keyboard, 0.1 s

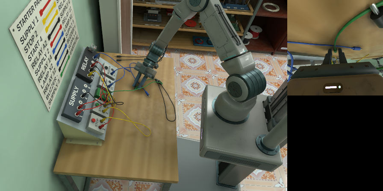R 14 877 789, -44 68 -59, 81 1 -59, 21. Base. Camera 1692, 4 77 64, 100 -6 0

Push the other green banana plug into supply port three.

> x21
